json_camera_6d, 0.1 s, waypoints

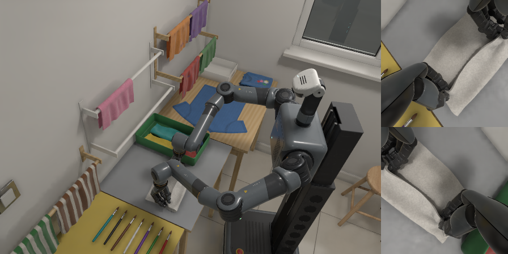R -40 244 1645, 52 72 46, -81 25 53, 0, tips 17 41 122, 24 54 125, 6 57 124, -13 50 121. L -108 357 1522, 45 82 35, 71 -10 -69, 0, tips 17 -46 121, 24 -57 124, 6 -55 124, -13 -51 121. Base. Camera 1346, 7 -73 -68
{"right": {"position": [-0.040, 0.244, 1.645], "rotation": [-0.267, 0.646, -0.715, -0.814, 0.246, 0.526], "gripper": 0.000, "thumb": [0.017, 0.041, 0.122], "index": [0.024, 0.054, 0.125], "middle": [0.006, 0.057, 0.124], "ring": [-0.013, 0.050, 0.121]}, "left": {"position": [-0.108, 0.357, 1.522], "rotation": [0.536, -0.562, 0.630, 0.713, -0.098, -0.694], "gripper": 0.000, "thumb": [0.017, -0.046, 0.121], "index": [0.024, -0.057, 0.124], "middle": [0.006, -0.055, 0.124], "ring": [-0.013, -0.051, 0.121]}, "base": [0.000, 0.000, 0.000]}

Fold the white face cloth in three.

{"right": {"position": [-0.044, 0.248, 1.652], "rotation": [-0.267, 0.647, -0.714, -0.799, 0.265, 0.540], "gripper": 0.000, "thumb": [0.021, 0.069, 0.108], "index": [0.022, 0.036, 0.116], "middle": [0.006, 0.047, 0.120], "ring": [-0.013, 0.051, 0.121]}, "left": {"position": [-0.113, 0.361, 1.530], "rotation": [0.535, -0.557, 0.635, 0.703, -0.123, -0.700], "gripper": 0.000, "thumb": [0.021, -0.068, 0.108], "index": [0.023, -0.040, 0.117], "middle": [0.006, -0.048, 0.120], "ring": [-0.013, -0.051, 0.121]}, "base": [0.000, 0.000, 0.000]}
